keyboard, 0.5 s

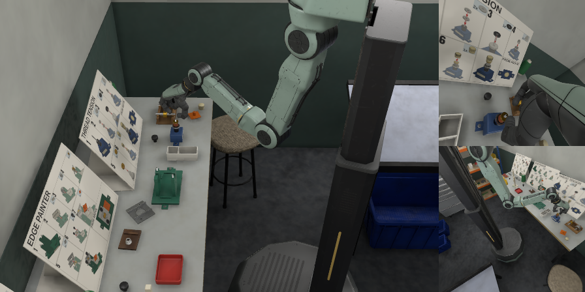R -185 1194 1547, 1 100 0, -82 0 57, 16, tips 22 32 129, 23 81 130, 8 52 89, -13 49 79. Base. Camera 1313, 0 66 75, 100 1 0

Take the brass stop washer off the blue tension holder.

> f31 w1 x5 thumb 0 5 0 index 1 -4 0
